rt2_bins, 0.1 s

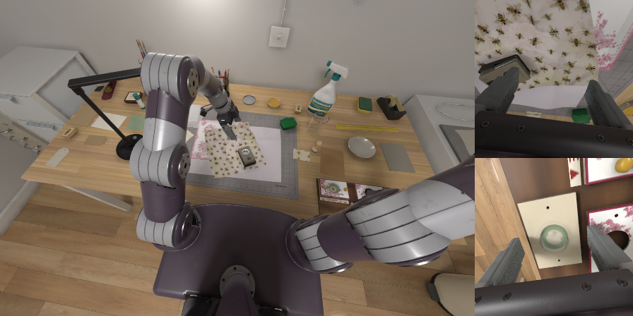R 206 -472 38, 0 0 -100, 100 -2 0, 90. L 499 79 92, 1 -35 -94, 100 -6 3, 94. Base. Camera 8 7 689, 49 6 -87, 13 -99 0

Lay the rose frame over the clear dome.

0 135 122 132 128 128 128 6 128 128 128 128 128 128 0 128 128 128
